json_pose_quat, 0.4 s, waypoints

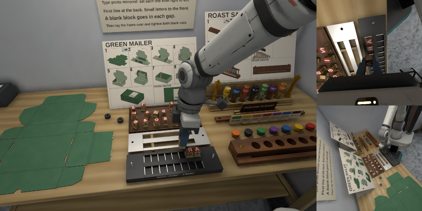R 452 -23 88, -4 13 -99, -79 61 11, 18. Base. Camera 225 261 521, 60 -49 -63, -64 -77 -1
{"arm": {"position": [0.452, -0.023, 0.088], "rotation": [0.010, -0.439, 0.896, 0.067], "gripper": 0.018}, "base": [0.000, 0.000, 0.000]}

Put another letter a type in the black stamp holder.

{"arm": {"position": [0.441, -0.017, 0.064], "rotation": [0.014, -0.470, 0.880, 0.070], "gripper": 0.000}}
